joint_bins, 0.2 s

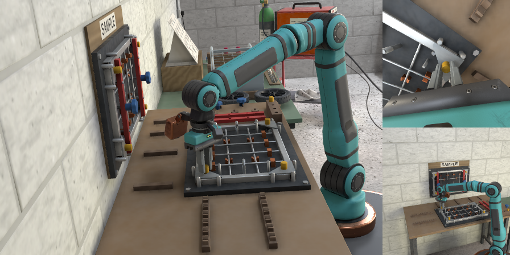R joints -43 6 99 -1 74 83, 543 443 60, 1 0 -100, 65 76 0, 18. Camera 380 1728 663, 14 -93 -34, -99 -12 -8

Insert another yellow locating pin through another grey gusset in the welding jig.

128 128 128 128 127 128 1
